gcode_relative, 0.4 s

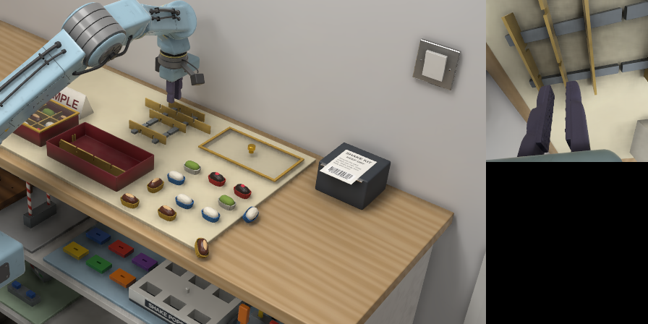R 677 -82 951, 0 0 -100, -100 1 0, 14. Camera -643 -1139 1850, 71 45 -54, 58 -81 8

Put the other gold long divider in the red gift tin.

G91 G1 X2.4 Y0.1 Z-24.0
